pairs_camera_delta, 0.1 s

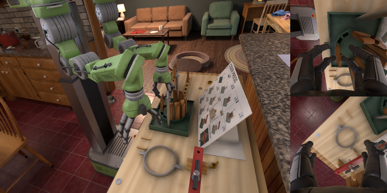R -16 118 593, 11 81 58, 84 -39 38, 126, tips 18 -74 147, 18 74 147, -18 74 147, -18 -74 147. L 102 -11 898, 11 81 58, 93 12 -35, 50, tips 18 33 147, 18 -33 147, -18 -15 147, -18 15 148. Base. Camera 668, -11 -81 -58

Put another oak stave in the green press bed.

R: position x=+0 y=+0 z=+0 index index_x=+0 index_y=+0 index_z=+0 middle middle_x=+0 middle_y=+0 middle_z=+0 ring ring_x=+0 ring_y=+0 ring_z=+0 | L: position x=-5 y=-29 z=-17 rotation rx=-0.1 ry=-1.6 rz=-1.1 grip=+7 thumb thumb_x=+0 thumb_y=+4 thumb_z=+0 index index_x=+0 index_y=-3 index_z=+0 middle middle_x=+0 middle_y=-8 middle_z=-1 ring ring_x=+0 ring_y=+8 ring_z=-1 | base forward=+0 left=+0 turn_left=+0.0
